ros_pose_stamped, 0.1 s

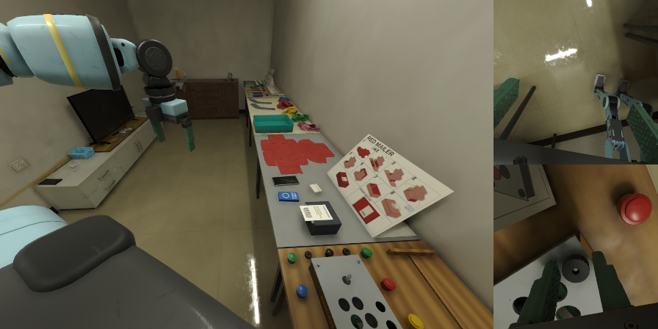R 254 -181 69, 0 0 -100, -19 98 0, 33. L 419 425 413, 0 0 -100, 0 -100 0, 110. Base. Camera 129 40 648, 72 37 -59, 45 -89 0
right_pose: {position: {x: 0.2541, y: -0.1813, z: 0.0688}, orientation: {x: 0.097, y: -0.995, z: 0.001, w: 0.002}}
right_gripper: {position: 0.0335}
left_pose: {position: {x: 0.4194, y: 0.4247, z: 0.4132}, orientation: {x: -1.000, y: -0.001, z: -0.002, w: 0.001}}
left_gripper: {position: 0.1100}
base: {forward: 0.0000, left: 0.0000, turn_left: 0.000}

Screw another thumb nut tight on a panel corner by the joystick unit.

right_pose: {position: {x: 0.2541, y: -0.1813, z: 0.0738}, orientation: {x: 0.096, y: -0.995, z: 0.001, w: 0.002}}
left_pose: {position: {x: 0.4193, y: 0.4246, z: 0.4132}, orientation: {x: -1.000, y: -0.001, z: -0.002, w: 0.001}}
base: {forward: -0.0001, left: 0.0000, turn_left: 0.000}
